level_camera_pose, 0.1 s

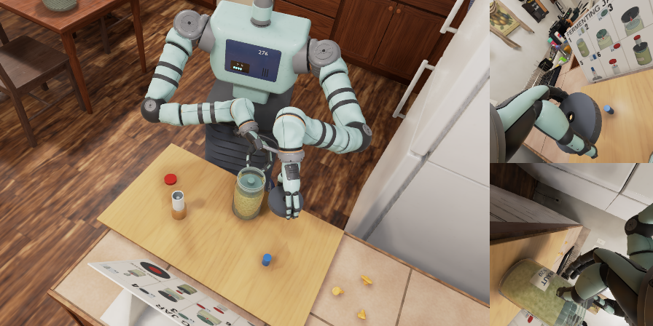R 121 890 713, -22 41 -89, 97 0 -24, 27, tips 13 19 105, 18 59 106, 4 58 105. L 181 787 530, 0 100 -3, -22 3 97, 81, tips 13 10 103, 18 -91 102, 2 -91 103. Base. Camera 1930, 7 77 63, 100 -10 0
R530723428478541411597500476027t500500500i500500500m500500500 L545697382500600497478503597081t500500500i500500500m500500500 B500500500

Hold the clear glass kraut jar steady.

R530722428478541411597500476027 L540697389501600499463501593073t500487503i499506502m501507501
